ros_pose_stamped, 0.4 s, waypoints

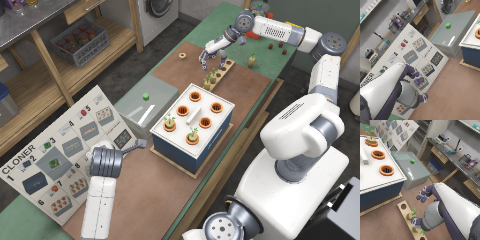R 543 -292 191, -12 13 -98, 73 68 0, 46, tips 14 16 125, 24 77 126, 6 78 125, -10 40 66, -22 39 59. L 468 289 218, -2 1 -100, -97 24 3, 28, tips 15 -25 125, 23 -69 125, 7 -68 125, -10 -40 66, -21 -39 59. Base. Camera 37 406 1022, 41 -40 -82, -71 -71 -1
right_pose: {position: {x: 0.5434, y: -0.2921, z: 0.1911}, orientation: {x: -0.397, y: -0.913, z: -0.035, w: 0.083}}
right_gripper: {position: 0.0464}
right_thumb: {thumb_x: 0.0144, thumb_y: 0.0158, thumb_z: 0.1245}
right_index: {index_x: 0.0239, index_y: 0.0770, index_z: 0.1257}
right_middle: {middle_x: 0.0061, middle_y: 0.0776, middle_z: 0.1252}
right_ring: {ring_x: -0.0100, ring_y: 0.0405, ring_z: 0.0656}
right_little: {little_x: -0.0216, little_y: 0.0393, little_z: 0.0595}
left_pose: {position: {x: 0.4685, y: 0.2887, z: 0.2180}, orientation: {x: 0.618, y: -0.786, z: -0.011, w: 0.007}}
left_gripper: {position: 0.0285}
left_thumb: {thumb_x: 0.0152, thumb_y: -0.0248, thumb_z: 0.1247}
left_index: {index_x: 0.0234, index_y: -0.0685, index_z: 0.1250}
left_middle: {middle_x: 0.0067, middle_y: -0.0682, middle_z: 0.1252}
left_ring: {ring_x: -0.0098, ring_y: -0.0403, ring_z: 0.0659}
left_little: {little_x: -0.0214, little_y: -0.0394, little_z: 0.0595}
base: {forward: 0.0000, left: 0.0000, turn_left: 0.000}

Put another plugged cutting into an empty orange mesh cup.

right_pose: {position: {x: 0.5767, y: -0.3503, z: 0.1339}, orientation: {x: -0.420, y: -0.903, z: -0.038, w: 0.080}}
right_thumb: {thumb_x: 0.0145, thumb_y: 0.0159, thumb_z: 0.1246}
right_middle: {middle_x: 0.0061, middle_y: 0.0774, middle_z: 0.1251}
right_little: {little_x: -0.0205, little_y: 0.0386, little_z: 0.0594}
left_pose: {position: {x: 0.4684, y: 0.2889, z: 0.2180}, orientation: {x: 0.618, y: -0.786, z: -0.011, w: 0.007}}
left_gripper: {position: 0.0283}
left_thumb: {thumb_x: 0.0151, thumb_y: -0.0250, thumb_z: 0.1247}
left_index: {index_x: 0.0234, index_y: -0.0683, index_z: 0.1250}
left_middle: {middle_x: 0.0066, middle_y: -0.0689, middle_z: 0.1252}
left_ring: {ring_x: -0.0098, ring_y: -0.0404, ring_z: 0.0655}
left_little: {little_x: -0.0210, little_y: -0.0394, little_z: 0.0596}
base: {forward: 0.0000, left: 0.0001, turn_left: 0.000}
